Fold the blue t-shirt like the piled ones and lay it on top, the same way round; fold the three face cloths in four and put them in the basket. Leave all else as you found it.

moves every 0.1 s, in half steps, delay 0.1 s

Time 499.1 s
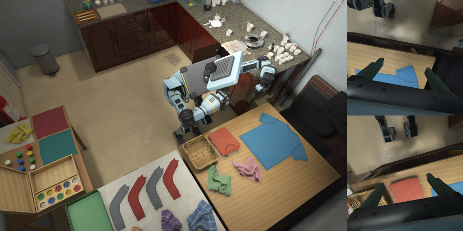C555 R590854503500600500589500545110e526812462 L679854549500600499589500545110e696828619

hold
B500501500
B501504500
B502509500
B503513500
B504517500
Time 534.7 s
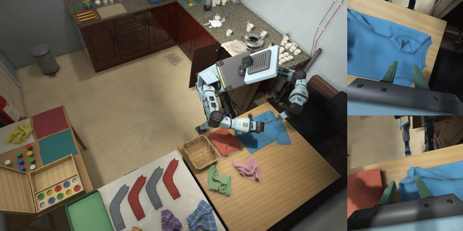C555 R639880488471582550587500550050e579831474 L715870503486596523585500552040e750815563

L501502502498500501500
hold
R500500500498500501500 L500500500
hold
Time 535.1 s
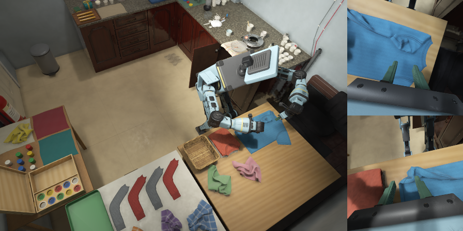C555 R639880488471582550587500550050e579831474 L715871504486597522585500552040e751815563

hold
hold
R500500500499496498500
R499500503499492496500e498492501
R499502503498488494500e503480501
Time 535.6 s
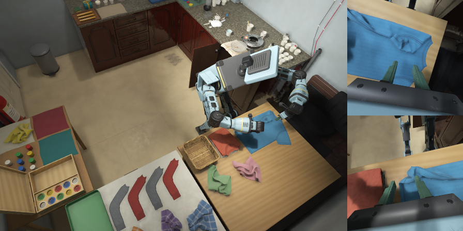C555 R639880488471582549586500551050e579831474 L715870503486596522585500552040e751815563

R499502503499484492497e501476502
R498502505499480492500
R496502508497476491500
R496502508495472487500
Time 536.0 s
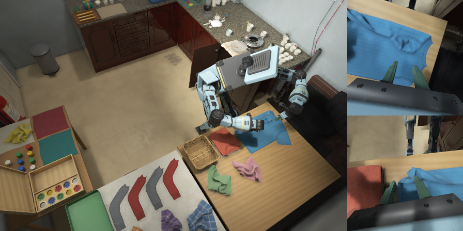C555 R638880488470584545580496561047e579827474 L715871503486596522585500552040e751815563

R496502506495470485500
R496502506495470487500e492492501
R496502508495470487500
R498502507495470487500
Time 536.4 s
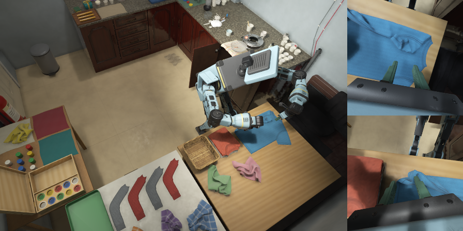C555 R638880490470589535564491577047e578827474 L715870503486596522585500552040e751815563

R498504507497468486500
R496504508497468486500
R496504508495470487497
R496502508495470485500
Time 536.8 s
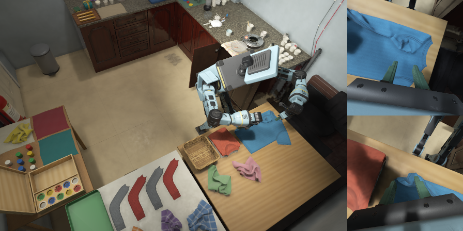C555 R637881492472592526543488590047e576827474 L715871503486596522585500552040e751815563

R496502508495468485500
R496504508495468487500e487496500
R496504508497470486500
R498502505497470486500
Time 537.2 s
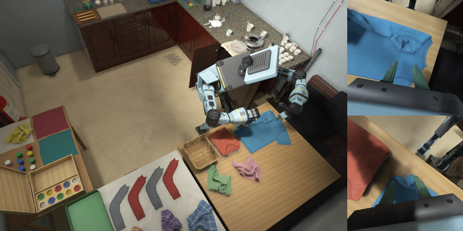C555 R636882493477596516519488598047e573827474 L715870503486596522585500552040e751815563

R496502506495470487500
R496502508495468487500
R496502508495468487500
R496504508495470487500
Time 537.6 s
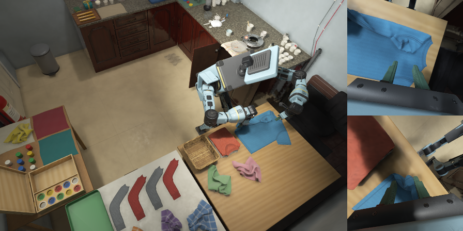C555 R636882495484598509494490599044e569827474 L715870503486596522585500552040e751815563

R496504508497470486497e477502502
R496502506497472486500
R498502505496474489500
R498502505497478491500
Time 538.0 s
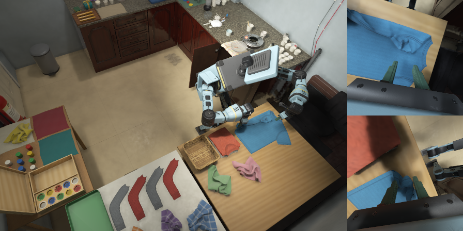C555 R635883496493600503471495596041e565828474 L715870503486596522585500552040e751815563

R498502505497482492500
R499502503498486494500
R501500502499490496500
R501500502
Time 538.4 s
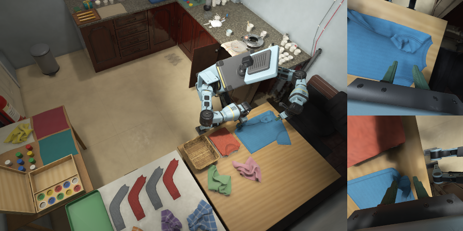C555 R634883497499600500458499591041e562829474 L715870503486596522585500552040e751815563

hold
hold
R497502499502500495488
R496504499506500487500
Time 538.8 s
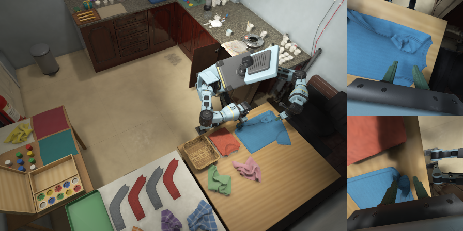C555 R634883498500600500456500590041e561829474 L715870503486596522585500552040e751815563

R494508502508500482500
R495516504510500479500
R497524503510500479500
R498528501511500477500e449524517
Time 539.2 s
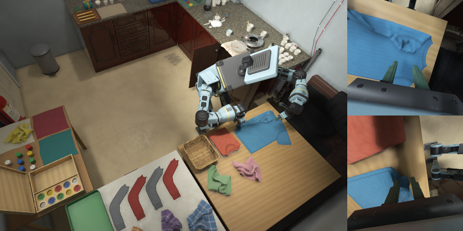C555 R633885498511599506456500590029e553833476 L715870503486596522585500552040e751815563

R501532502511500477500
R503536501510500479500
R508538504508500486500
R510534505505500490500
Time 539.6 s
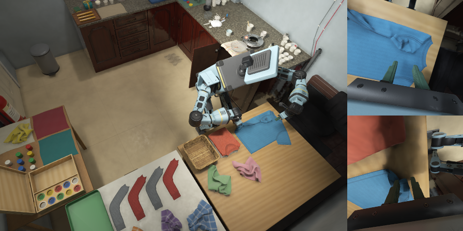C555 R633892498527595513456500590029e543839479 L715870503486596522585500552040e751815563

R508520504
hold
hold
hold
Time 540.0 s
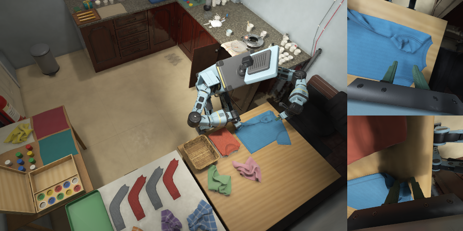C555 R635897499531594515455500590029e542843480 L715870503486596522585500552040e751815563

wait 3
R504500501498500505509
R506502500497502510500
R509502501496502512500
R509502501494500513500
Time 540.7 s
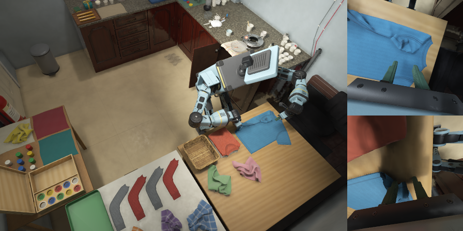C555 R636897499528595514456500590038e545842479 L715870503486596522585500552040e751815563

R509500501494500513500
R507500502493500511500
hold
hold
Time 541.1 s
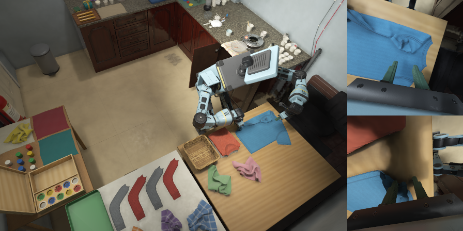C555 R637897500519598509456500590038e552841476 L715870503486596522585500552040e751815563

hold
hold
R502500499500500500492
hold
